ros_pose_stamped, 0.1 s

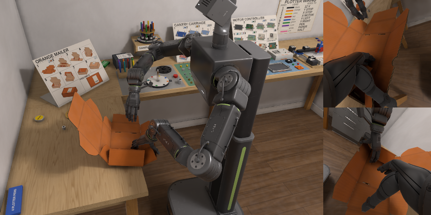R 400 -118 950, 0 0 -100, 34 94 0, 81, tips 12 -14 102, 18 88 104, 4 92 104, -10 93 100, -24 91 84. L 381 67 865, -7 9 -99, -72 68 11, 81, tips 19 22 96, 18 -97 99, 2 -102 97, -11 -101 95, -23 -98 78. Base. Camera 522 986 1769, -18 -80 -57, -98 22 1
right_pose: {position: {x: 0.3998, y: -0.1182, z: 0.9505}, orientation: {x: -0.171, y: -0.985, z: -0.002, w: 0.000}}
right_gripper: {position: 0.0806}
right_thumb: {thumb_x: 0.0123, thumb_y: -0.0135, thumb_z: 0.1021}
right_index: {index_x: 0.0175, index_y: 0.0883, index_z: 0.1044}
right_middle: {middle_x: 0.0037, middle_y: 0.0921, middle_z: 0.1041}
right_ring: {ring_x: -0.0103, ring_y: 0.0927, ring_z: 0.1003}
right_little: {little_x: -0.0237, little_y: 0.0907, little_z: 0.0839}
left_pose: {position: {x: 0.3809, y: 0.0675, z: 0.8649}, orientation: {x: 0.394, y: -0.917, z: -0.056, w: 0.015}}
left_gripper: {position: 0.0806}
left_thumb: {thumb_x: 0.0189, thumb_y: 0.0217, thumb_z: 0.0964}
left_index: {index_x: 0.0177, index_y: -0.0967, index_z: 0.0991}
left_middle: {middle_x: 0.0022, middle_y: -0.1016, middle_z: 0.0966}
left_ring: {ring_x: -0.0109, ring_y: -0.1007, ring_z: 0.0953}
left_little: {little_x: -0.0231, little_y: -0.0978, little_z: 0.0778}
base: {forward: 0.0000, left: 0.0000, turn_left: 0.000}

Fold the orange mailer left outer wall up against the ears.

right_pose: {position: {x: 0.4025, y: -0.1183, z: 0.9492}, orientation: {x: -0.171, y: -0.985, z: -0.002, w: 0.002}}
right_thumb: {thumb_x: 0.0122, thumb_y: -0.0137, thumb_z: 0.1023}
right_index: {index_x: 0.0176, index_y: 0.0923, index_z: 0.1024}
right_middle: {middle_x: 0.0038, middle_y: 0.0920, middle_z: 0.1042}
right_ring: {ring_x: -0.0103, ring_y: 0.0926, ring_z: 0.1003}
right_little: {little_x: -0.0239, little_y: 0.0912, little_z: 0.0835}
left_pose: {position: {x: 0.3832, y: 0.0672, z: 0.8631}, orientation: {x: 0.394, y: -0.917, z: -0.056, w: 0.017}}
left_thumb: {thumb_x: 0.0131, thumb_y: 0.0163, thumb_z: 0.0988}
left_index: {index_x: 0.0178, index_y: -0.0974, index_z: 0.0993}
left_middle: {middle_x: 0.0031, middle_y: -0.1011, middle_z: 0.0981}
left_ring: {ring_x: -0.0112, ring_y: -0.1005, ring_z: 0.0954}
left_little: {little_x: -0.0238, little_y: -0.0936, little_z: 0.0813}
